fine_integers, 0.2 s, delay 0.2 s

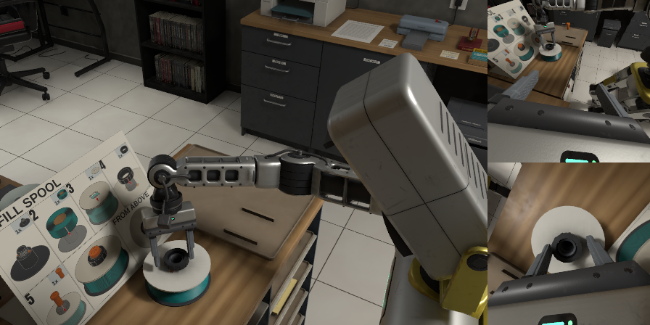R 560 -126 884, -17 20 -96, 75 66 1, 66. L 346 276 1072, 17 -88 -44, -98 -10 -18, 110. Base. Camera 143 504 1675, 30 -76 -58, -92 -38 2
56024,-12593,88399,-11892,-26379,-1701,6624,34614,27572,107194,15877,-16049,11737,11000,0,0,0

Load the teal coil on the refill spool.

55822,-13060,88355,-1195,-31048,-42,6624,34610,27576,107203,15872,-16047,11741,11000,-15,0,-4
